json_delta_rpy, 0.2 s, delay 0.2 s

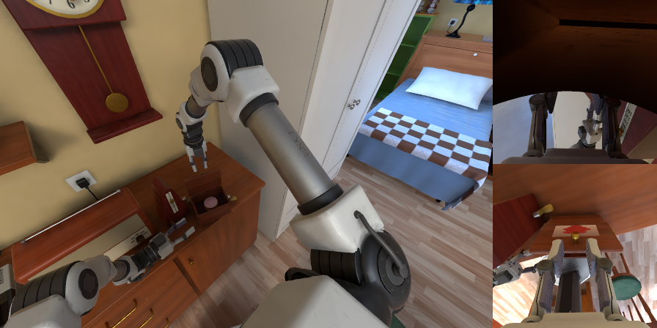R 646 -312 232, 5 -1 -100, -28 -96 0, 30. L 556 -156 61, 8 -99 -8, 100 8 0, 44. Camera 116 -59 779, 51 -50 -69, -70 -72 0

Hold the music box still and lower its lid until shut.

{"right": {"position": {"x": 2.1, "y": -1.0, "z": -18.8}, "rotation": {"roll": -0.1, "pitch": -0.1, "yaw": -0.2}}, "left": {"position": {"x": 0.3, "y": -0.2, "z": -0.3}, "grip": 0.25}}
